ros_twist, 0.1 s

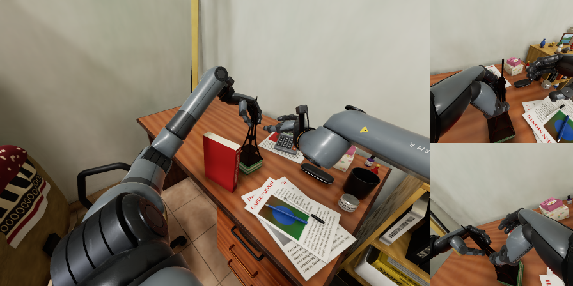R 584 333 257, 2 93 -38, 100 -3 -1, 59, tips 17 9 123, 27 84 124, 6 85 124, -16 84 121. L 595 427 223, -3 -61 -79, -100 5 -1, 20, tips 16 -27 123, 25 -63 125, 6 -64 125, -14 -62 121. Camera 106 68 542, 52 63 -58, 77 -63 0

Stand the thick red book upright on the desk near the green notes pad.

right_twist: {linear: {x: 0.000, y: 0.000, z: 0.000}, angular: {x: 0.00, y: 0.00, z: 0.00}}
right_gripper: {position: 0.059}
right_thumb: {thumb_x: 0.000, thumb_y: 0.000, thumb_z: 0.000}
right_index: {index_x: 0.000, index_y: 0.000, index_z: 0.000}
right_middle: {middle_x: 0.000, middle_y: 0.000, middle_z: 0.000}
right_ring: {ring_x: 0.000, ring_y: 0.000, ring_z: 0.000}
left_twist: {linear: {x: 0.000, y: 0.000, z: 0.000}, angular: {x: 0.00, y: 0.00, z: 0.00}}
left_gripper: {position: 0.005}
left_thumb: {thumb_x: -0.016, thumb_y: 0.185, thumb_z: 0.095}
left_index: {index_x: 0.015, index_y: -0.113, index_z: 0.059}
left_middle: {middle_x: 0.000, middle_y: -0.068, middle_z: 0.032}
left_ring: {ring_x: 0.000, ring_y: -0.013, ring_z: 0.008}
